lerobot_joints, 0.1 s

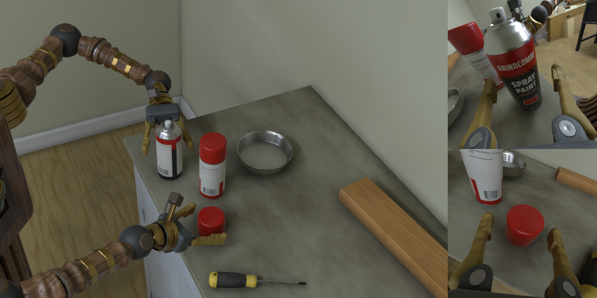R joints 94 2 72 73 59 12 43, 587 197 33, 45 79 -43, 87 -50 -1, 100. L joints 102 98 69 108 -13 -48 89, 422 359 83, 49 -84 -22, -86 -50 0, 100. Torso joints 350. Camera 864 -581 1071, -21 69 -69, 94 33 4
{"right_j1.pos": 94.2, "right_j2.pos": 2.5, "right_j3.pos": 71.9, "right_j4.pos": 73.1, "right_j5.pos": 59.0, "right_j6.pos": 12.1, "right_j7.pos": 43.1, "right_grip.pos": 100, "left_j1.pos": 102.0, "left_j2.pos": 97.7, "left_j3.pos": 68.9, "left_j4.pos": 108.0, "left_j5.pos": -13.3, "left_j6.pos": -48.0, "left_j7.pos": 88.9, "left_grip.pos": 100, "t1.pos": 349.5}

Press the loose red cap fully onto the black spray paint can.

{"right_j1.pos": 95.4, "right_j2.pos": -1.9, "right_j3.pos": 67.4, "right_j4.pos": 66.9, "right_j5.pos": 65.0, "right_j6.pos": 7.9, "right_j7.pos": 40.8, "right_grip.pos": 100, "left_j1.pos": 101.9, "left_j2.pos": 95.7, "left_j3.pos": 67.8, "left_j4.pos": 109.2, "left_j5.pos": -12.3, "left_j6.pos": -44.6, "left_j7.pos": 87.9, "left_grip.pos": 100, "t1.pos": 349.5}
